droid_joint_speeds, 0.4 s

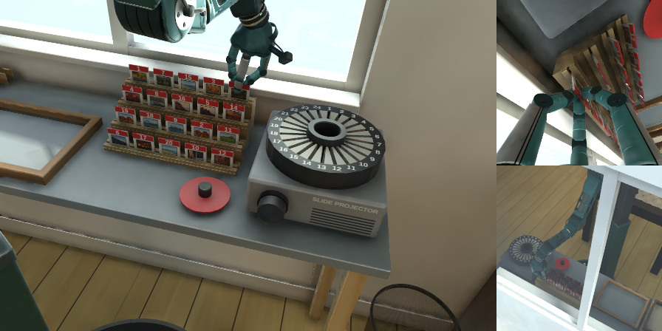R joints -21 22 71 -20 -70 -125, 511 156 149, -11 18 -98, -86 47 18, 4, tips 0 -9 153, 11 6 153, -9 5 152. Torso joints 838. Base. Camera -99 -412 591, 59 50 -63, 69 -72 7

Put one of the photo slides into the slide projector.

[0.00, 0.00, 0.13, 0.00, -0.12, -0.02, 0.84, 0.000, 0.045, -0.031, -0.058, -0.035, -0.051, 0.054, -0.032, -0.047, 0.000, 0.000, 0.000, 0.000]
